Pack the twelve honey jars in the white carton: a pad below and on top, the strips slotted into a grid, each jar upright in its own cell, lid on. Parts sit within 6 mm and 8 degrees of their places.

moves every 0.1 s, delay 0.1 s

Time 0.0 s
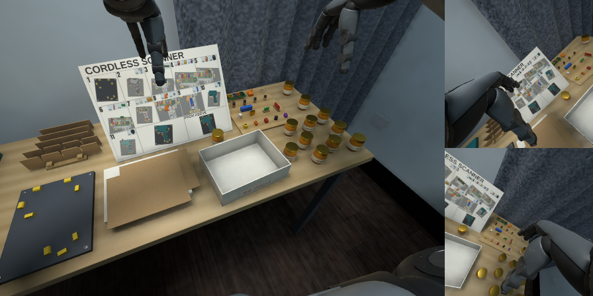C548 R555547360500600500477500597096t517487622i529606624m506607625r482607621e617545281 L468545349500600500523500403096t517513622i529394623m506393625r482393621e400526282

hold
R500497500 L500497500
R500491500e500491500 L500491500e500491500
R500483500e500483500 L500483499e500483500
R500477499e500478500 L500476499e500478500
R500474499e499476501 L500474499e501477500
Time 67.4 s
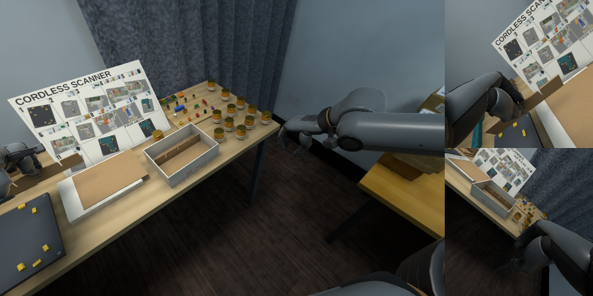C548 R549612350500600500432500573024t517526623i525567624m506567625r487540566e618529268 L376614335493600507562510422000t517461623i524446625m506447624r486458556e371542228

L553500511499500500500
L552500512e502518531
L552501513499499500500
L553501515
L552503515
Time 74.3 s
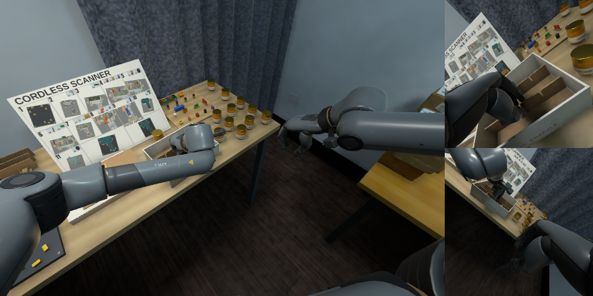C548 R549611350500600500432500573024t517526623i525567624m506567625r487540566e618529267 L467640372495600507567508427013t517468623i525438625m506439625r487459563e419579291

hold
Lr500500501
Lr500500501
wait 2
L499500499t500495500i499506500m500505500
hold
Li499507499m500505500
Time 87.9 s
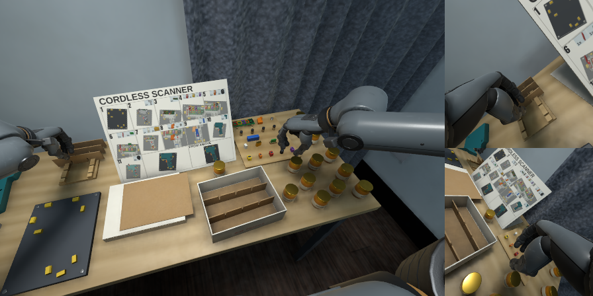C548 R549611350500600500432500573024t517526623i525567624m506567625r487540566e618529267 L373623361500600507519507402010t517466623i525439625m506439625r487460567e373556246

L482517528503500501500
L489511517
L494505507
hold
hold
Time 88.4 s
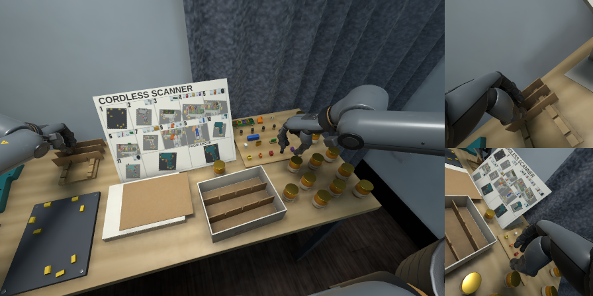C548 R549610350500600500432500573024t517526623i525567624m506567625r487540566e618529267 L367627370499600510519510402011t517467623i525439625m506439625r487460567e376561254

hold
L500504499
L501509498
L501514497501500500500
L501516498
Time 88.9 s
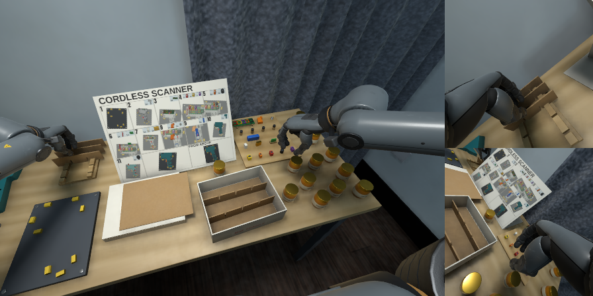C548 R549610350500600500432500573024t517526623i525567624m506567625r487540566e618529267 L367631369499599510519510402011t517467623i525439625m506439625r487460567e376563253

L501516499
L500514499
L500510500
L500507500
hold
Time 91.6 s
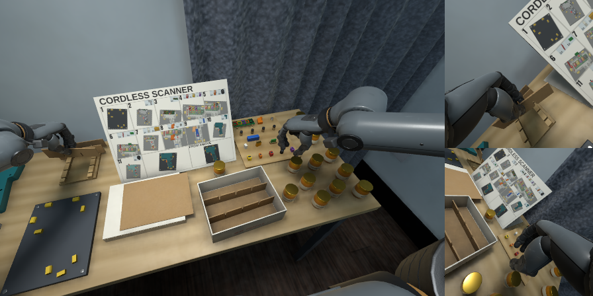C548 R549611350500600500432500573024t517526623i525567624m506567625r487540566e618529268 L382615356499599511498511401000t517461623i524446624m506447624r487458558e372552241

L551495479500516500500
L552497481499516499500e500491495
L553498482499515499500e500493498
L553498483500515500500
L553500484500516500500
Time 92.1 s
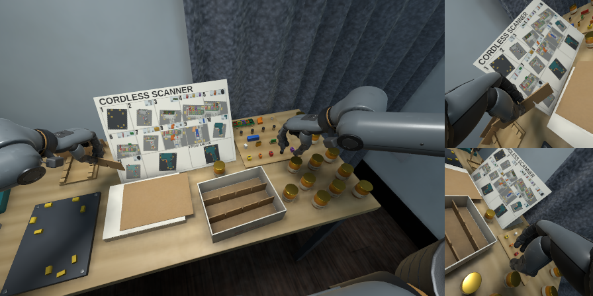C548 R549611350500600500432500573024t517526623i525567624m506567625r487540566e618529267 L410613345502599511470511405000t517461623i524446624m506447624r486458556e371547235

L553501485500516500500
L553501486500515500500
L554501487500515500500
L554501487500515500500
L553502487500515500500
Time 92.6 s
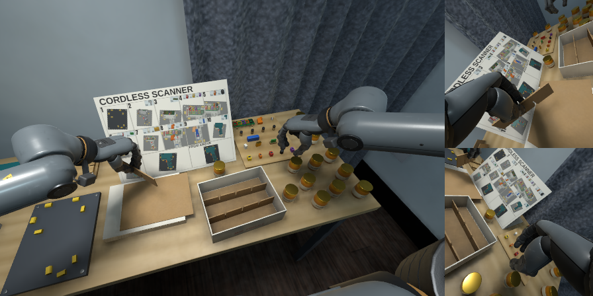C548 R549611350500600500432500573024t517526623i525567624m506567625r487540566e618529267 L439613337504599510444511418000t517461623i524446624m506447624r486458556e371550240

L553503487500515500500e507512526
L554503488500515500500
L554503489500515500500
L554504489500516500500
L553504489500516500500
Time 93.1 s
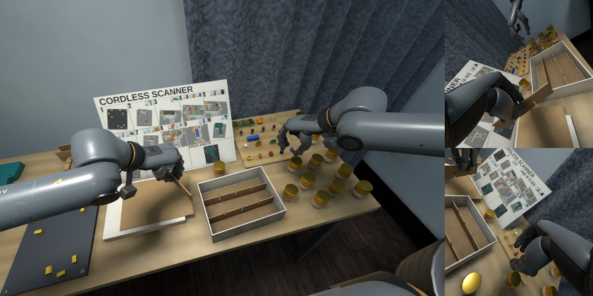C548 R549611350500600500432500573024t517526623i525567624m506567625r487540566e618529267 L472615329506599509421510440000t517461623i524446624m506447624r486458556e378561258

L553505490500515500500
L554505491501515500500
L553506492501515500500e529511536
L551507494501514500500
L547508496500513500500
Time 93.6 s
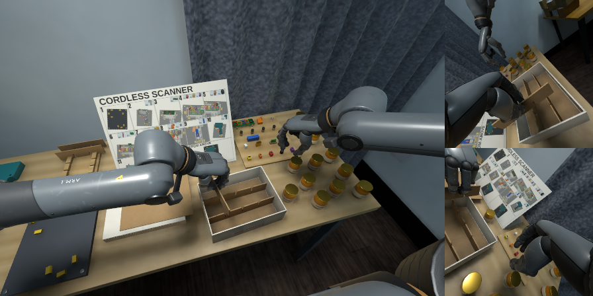C548 R549611350500600500432500573024t517526623i525567624m506567625r487540566e618529267 L498618325507599508408510462000t517461623i524446624m506447624r486458556e389567274

L535507498500510500500
L521506500500507499500
L509503501
hold
hold
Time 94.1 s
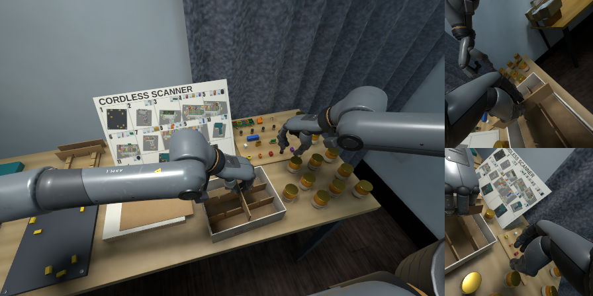C548 R549611350500600500432500573024t517526623i525567624m506567625r487540566e618529267 L512621324509599507404510475000t517461623i524446624m506447624r486458556e401570284

hold
L502502503500499501500
L503504507499498502500
L502505505499499502500
L501505502
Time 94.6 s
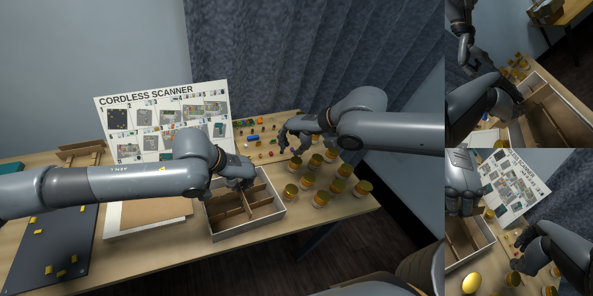C548 R549611350500600500432500573024t517526623i525567624m506567625r487540566e618529267 L513622326507600506404508474000t517461623i524446624m506447624r486458556e403571285

L500504500
L500503497
L501503496
L501503497
L500504499499500499500
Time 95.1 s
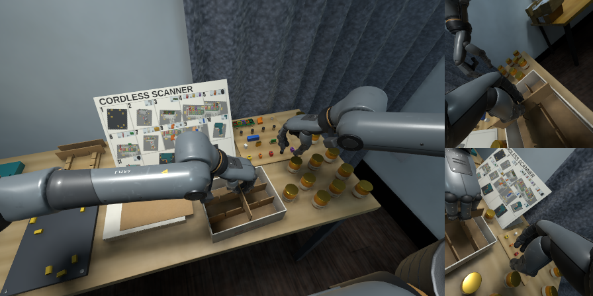C548 R549611350500600500432500573024t517526623i525567624m506567625r487540566e618529267 L513624325506600506404508474000t517461623i524446624m506447624r486458556e403572285

L500505500498500499500
L499506501497500499500
L500505502496500499500
L500504502496500499500
L500502501
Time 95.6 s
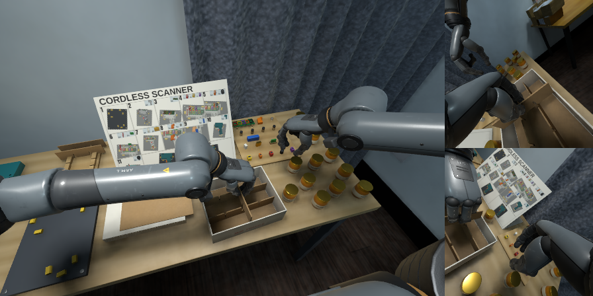C548 R549611350500600500432500573024t517526623i525567624m506567625r487540566e618529267 L513627326508600500404508473000t517461623i524446624m506447624r486458556e404572285

L499501500
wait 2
L500500500
hold
L500502501499500500500
L500503501
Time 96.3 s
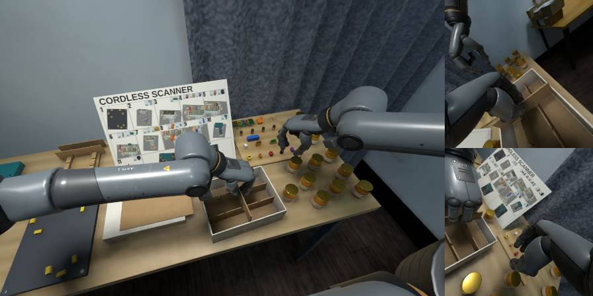C548 R549611350500600500432500573024t517526623i525567624m506567625r487540566e618529267 L513628326508600500404508473000t517461623i524446624m506447624r486458556e404573285

L500504501
L500505500
L500506500
L500506500
L500505500i499509496m500505498r500499500
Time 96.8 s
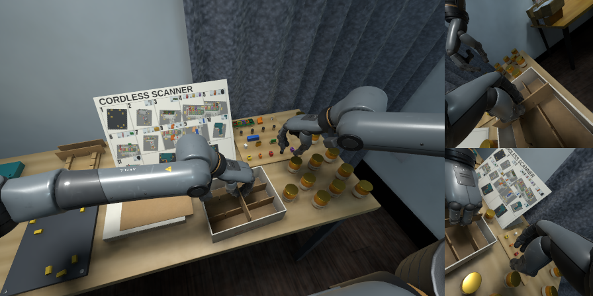C548 R549611350500600500432500573024t517526623i525567624m506567625r487540566e618529267 L513631326508600499404508473000t517461623i524446624m506447624r486458556e405574285

L500505500
L500506500
L500507500
L500507500
L500506500
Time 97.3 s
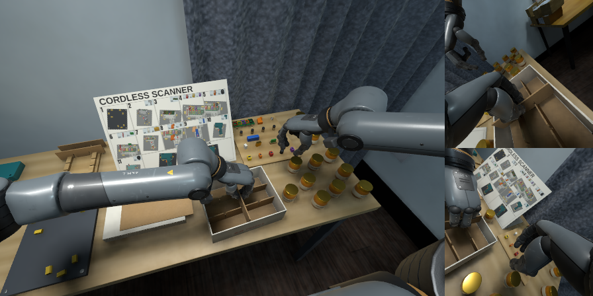C548 R549611350500600500432500573024t517526623i525567624m506567625r487540566e618529267 L513633326508600499404508473000t517461623i524446624m506447624r486457556e405575285

L500505500
L500504500
L500504500
L500504500
L500505500
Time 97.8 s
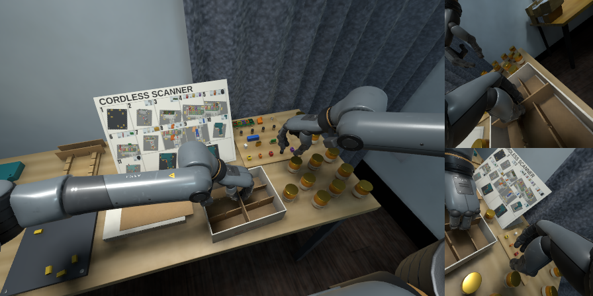C548 R549611350500600500432500573024t517526623i525567624m506567625r487540566e618529267 L513636326508600499404508473000t517461623i524446624m506447624r486457556e405577285

L500505500
L500505500
L500506500
L500506500
L500506500
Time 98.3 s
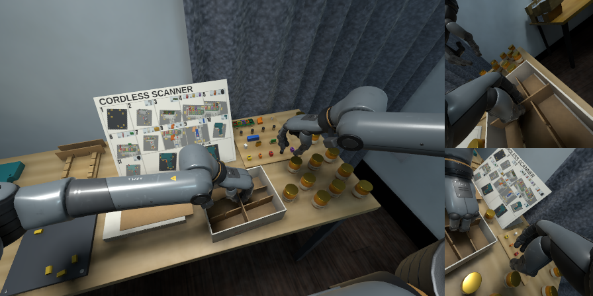C548 R549611350500600500432500573024t517526623i525567624m506567625r487540566e618529267 L514638326509600499404508473000t517461623i524446624m506447624r486457556e406578284

L499508500499500500500
L500500500
hold
L500501501500500500500
hold
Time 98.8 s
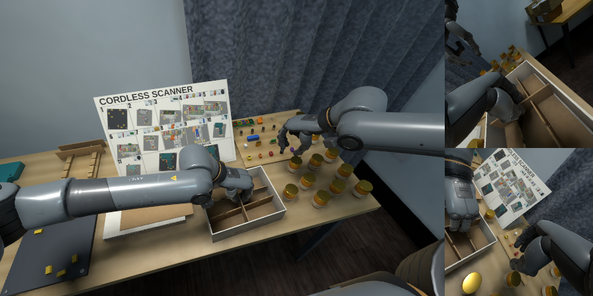C548 R549611350500600500432500573024t517526623i525567624m506567625r487540566e618529267 L514638326509600499404508473000t517461623i524446624m506447624r486457556e406578284

hold
L500500500
hold
R499500501500499499500
R497500501500498498500
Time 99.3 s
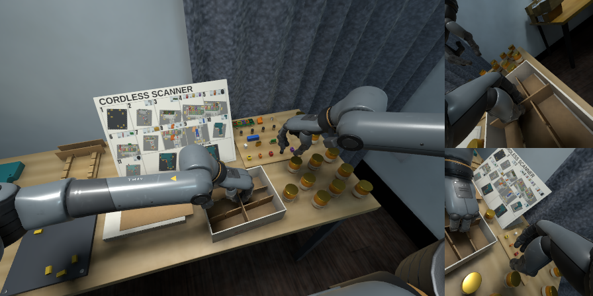C548 R549611350500600500432500573024t517526623i525567624m506567625r487540566e618529268 L514638326509600499404508473000t517461622i524446624m506447624r486457556e406578284

R494500501500497497500
R491501502501495495500
R488502503501493494500
R484502503501492493500
R480501503502491492500e495506521
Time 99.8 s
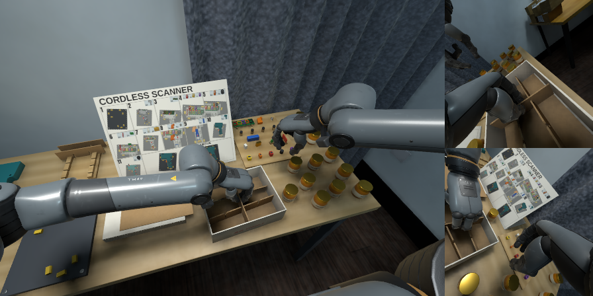C548 R545612351508600501426505567024t517526623i525567624m506567625r487540566e616529275 L514638326509600499404508473000t517461623i524446624m506447624r486457556e406578284

R476501502502491493500e495511522
R472502501502490493500e494513524
R469500502504489494500e492515525
R466499501504490496500e493520523
R464497501504491498500e493526522
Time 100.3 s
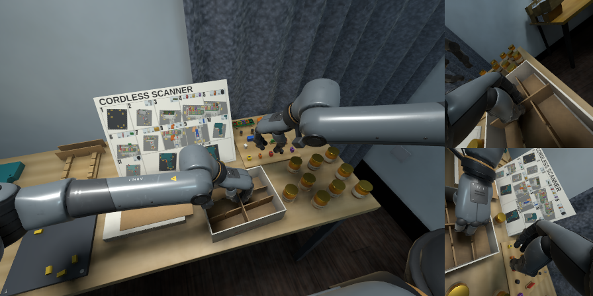C548 R530612352520598509416512552024t517526623i525567624m506567625r487540566e612538288 L514638326509600499404508473000t517461622i524446624m506447624r486457556e406578284

R464494501505492499500e490531522
R466490501505495501500e493535517
R470487501505497504500e492539512
R476485503505500505500e493542507
R484483507504503506500e494544502
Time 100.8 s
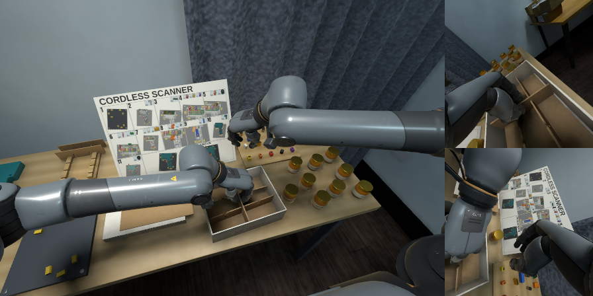C548 R513607353516597520411506544024t517526623i525567624m506567625r487540566e608557296 L514638326509600499404508473000t517461622i524446624m506447624r486457556e406578284

R494483510503506507500e495545496 L500501500
R505483512503509508500e493546491
R515485513502513508500e494544486
R526488514501515507500e495541482
R534493513499516506500e495538479
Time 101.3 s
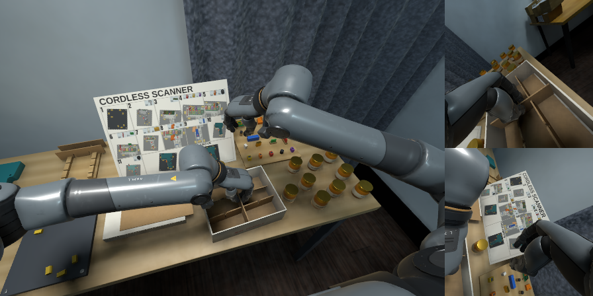C548 R513599359507597523418493557024t517526623i525567624m506567625r487540566e605577293 L514638326509600499404508473000t517461622i524446624m506447624r486457556e406578284

R541497512498517505500e495535477
R545501509498518504500e495530476
R547505506497517504500e495526475
R545507502496516503500e495522477
R542508500496514502500e496517480
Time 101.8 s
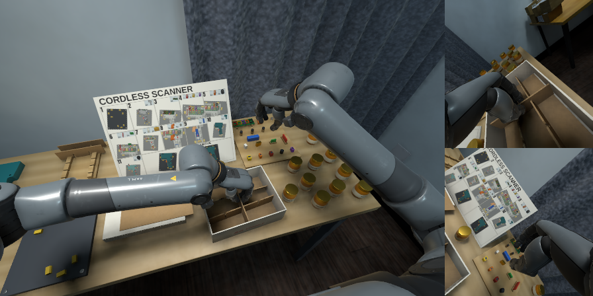C548 R539598364503599516444488582024t517526623i525567624m506567625r487540566e602598277 L514638326509600499404508473000t517461622i524446624m506447624r486457556e406578284

R537508498497512501500e497513483
R530507497497510500500e497510486
R521505497498507500500e498506490
R512503498499504500500e499503494
hold
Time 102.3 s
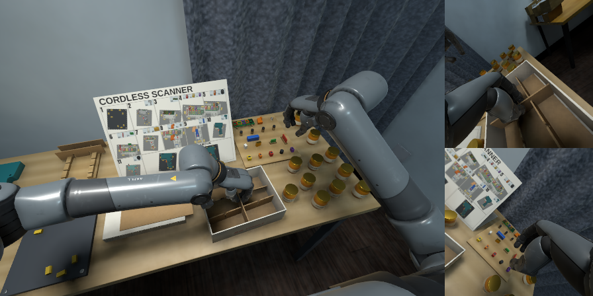C548 R556602363503599510462492592024t517526623i525567624m506567625r487540566e601603269 L514638326509600499404508473000t517461622i524446624m506447624r486457556e406578284

R500500500
hold
hold
R497503496t500498500i500502500m500502500
R493507492
R487512485500501500500
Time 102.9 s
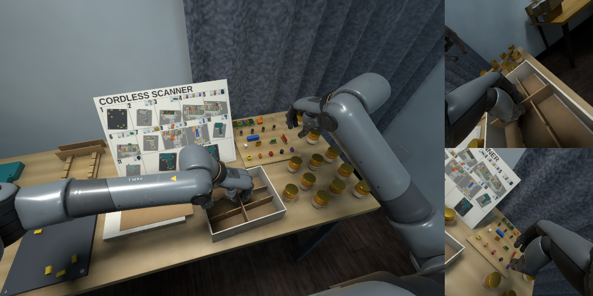C548 R556603362503599510462492592025t517526623i525567624m506568625r487540566e601603269 L514638326509600499404508473000t517461622i524446624m506447624r486457556e406578284

R481517479
R479520476
R479521476
R479521476
R479521476
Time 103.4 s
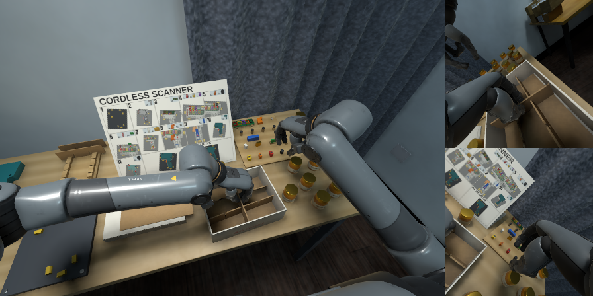C548 R545613350503599510463492593028t517525623i526569624m506569625r487540566e599608257 L514638326509600499404508473000t517461622i524446624m506447624r486457556e406578284

R479520477499500499500
R480519478
R483517484500500500500
R486514490
R487512494
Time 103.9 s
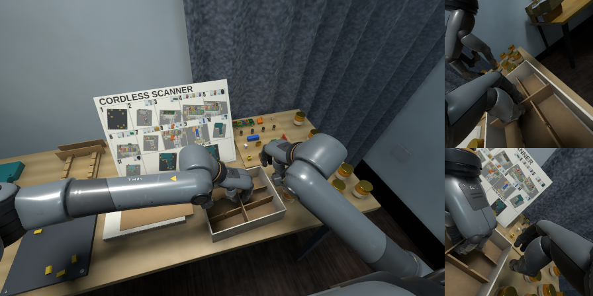C548 R535623339504599510463492593028t517525623i526569624m506569625r487540566e597611250 L514638326509600499404508473000t517461622i524446624m506447624r486457556e406578284

R489511495
R491508497 Lt503487496i499508498
R494505498
hold
R500501500
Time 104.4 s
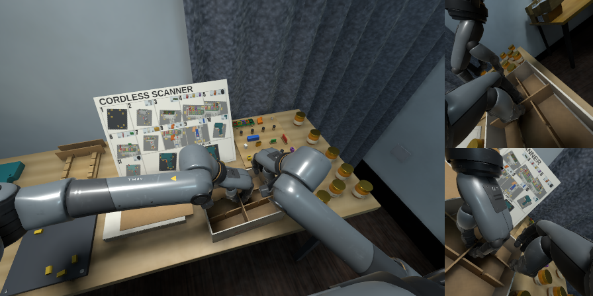C548 R530627337504599510464492593028t517525623i526569624m506569625r487540566e595612249 L514638326509600499404508473000t517461623i524446625m506447624r486457556e406578284

hold
hold
R501504500
R501509499
R502514499
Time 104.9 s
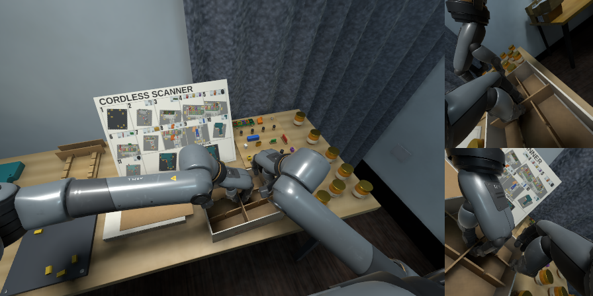C548 R530629337504599510464493593028t517525623i526569624m506569625r487540566e595612248 L514638326509600499404508473000t517461623i524446625m506447624r486457556e406578284

R502516499500501501500
R501515499
R500514499
R500510500
R501508500
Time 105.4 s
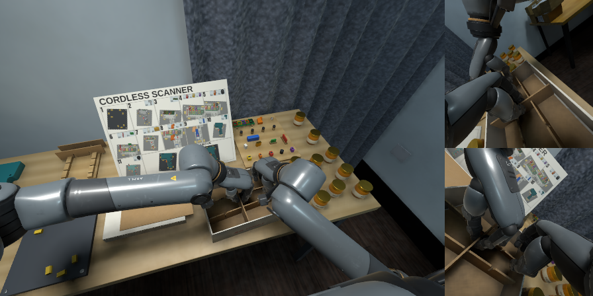C548 R531637337503599509464492593028t517525623i526569624m506569625r487540566e595612244 L514638326509600499404508473000t517461623i524446625m506447624r486457556e406578284

R500504500
hold
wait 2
R500501500
R500502500
R500503500
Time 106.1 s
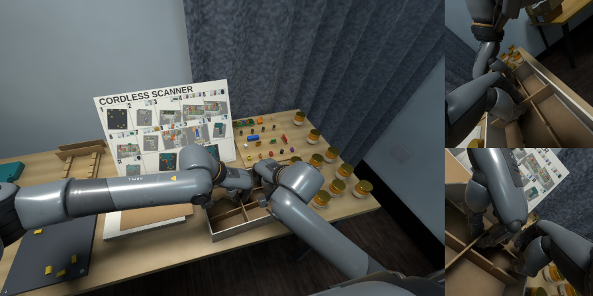C548 R531638337503599509464492593028t517525623i526569624m506569625r487540566e595612243 L514638326509600499404508473000t517461623i524446625m506447624r486457556e406578284

R500504500
R500505500
R500505500
R500504500
R500504500
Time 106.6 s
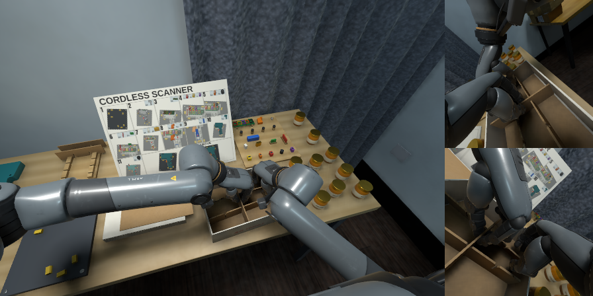C548 R531640337503599509465492593028t517525623i526569624m506569625r487540566e594612243 L514638326509600499404508473000t517461623i524446625m506447624r486457556e406578284

Lt501487495i499509496
R500501500
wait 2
Rt500502500i500498500m500497500
Rt500505500i500496500m500495500
Ri500496500m500495500
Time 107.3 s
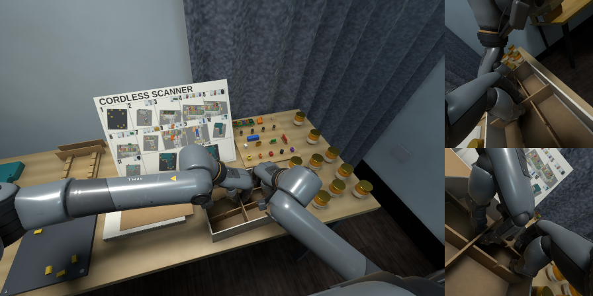C548 R531641337503599509465492593026t517525623i525568624m506568625r487540566e594612242 L514638326509600499404508473000t517461623i524446625m506447624r486457556e406578284

Rt500504500i500496500m500495500
Rt500503500i500496500m500495500
Rt500503500i500496500m500495500
Rt500503500i500496500m500495500
Rt500503500i500495500m500495500
